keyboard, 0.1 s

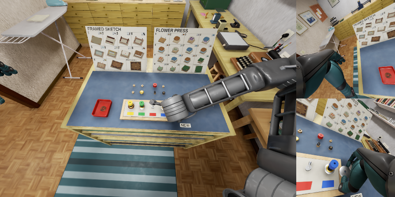R 128 486 242, 1 100 0, 52 0 85, 19, tips 17 23 107, 17 70 108, 6 45 64, -10 42 57. L -412 218 185, 0 100 0, 41 0 -91, 96, tips 15 12 123, 21 -106 124, 4 -106 125, -13 -107 122. Base. Head -24 58. Camera 1430, 0 85 53, 100 0 0

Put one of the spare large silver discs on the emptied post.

R> a13 r2 w4 q4 x15
